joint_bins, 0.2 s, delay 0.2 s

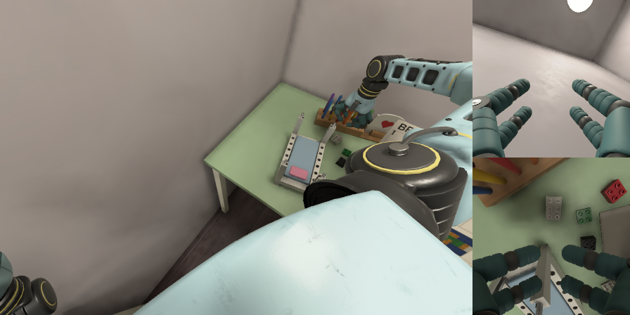R joints 56 104 -84 78 105 -65 147, 273 -664 142, 0 1 -100, -100 -7 0, 19, tips 19 -17 109, 19 18 109, -19 17 109, -19 -17 109. L joints -28 5 7 137 -9 64 98, 293 214 490, 14 -27 95, -2 -96 -27, 46, tips 19 31 131, 19 -32 131, -19 -31 131, -19 31 131. Torso joints 731. Base. Head -34 57. Camera 108 -41 659, 45 -31 -84, -57 -82 0

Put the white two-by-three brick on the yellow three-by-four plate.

120 113 120 112 143 141 119 44 128 128 128 128 128 128 128 128 128 128 128 128 128 128 128 128 128 128 128 106 128 128 128 128 128 128 128 128 128 128 128 128 128 128 128 128 128 128
